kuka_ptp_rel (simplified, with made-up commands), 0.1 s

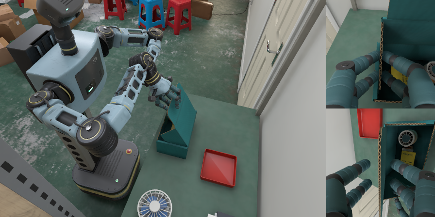R joints 100 26 -81 113 68 -97 -95, 488 -32 276, 57 -1 -82, -82 1 -57, 30, tips 19 -23 131, 19 23 131, -19 23 131, -19 -23 131. L joints 72 44 -89 133 -163 89 0, 491 102 158, 82 0 -57, 0 -100 1, 0, tips 19 7 131, 19 -6 131, -19 -8 130, -19 7 130. Torso joints 671. Base. Camera 583 -597 911, -15 63 -76, 97 25 1

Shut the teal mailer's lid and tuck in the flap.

R: GRIP(29.7)
L: GRIP(0.6)
